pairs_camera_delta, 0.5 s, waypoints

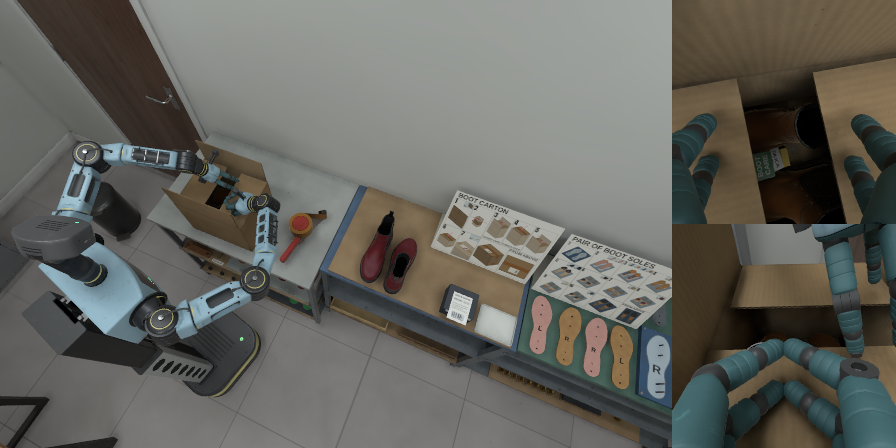R -423 -86 1413, -80 -7 60, 38 -83 41, 0, tips 18 -7 130, 19 7 130, -19 7 129, -19 -7 129. L -467 -191 1469, 31 13 94, 83 45 -33, 102, tips 19 59 131, 19 -59 131, -19 -62 131, -19 59 131. Base. Camera 1482, 0 -45 -89

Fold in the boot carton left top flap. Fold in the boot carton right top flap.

R: position x=+15 y=-10 z=-37 rotation rx=-0.2 ry=+0.2 rz=+0.4 grip=+1 thumb thumb_x=+0 thumb_y=+2 thumb_z=-1 index index_x=+0 index_y=-3 index_z=-2 middle middle_x=+0 middle_y=-1 middle_z=+0 ring ring_x=+0 ring_y=+1 ring_z=+0 | L: position x=+4 y=+5 z=+5 rotation rx=+2.6 ry=-3.8 rz=+1.9 grip=+6 thumb thumb_x=+0 thumb_y=+3 thumb_z=+0 index index_x=+0 index_y=-3 index_z=+0 middle middle_x=+0 middle_y=-5 middle_z=-1 ring ring_x=+0 ring_y=+4 ring_z=+0 | base forward=+0 left=+0 turn_left=+0.0
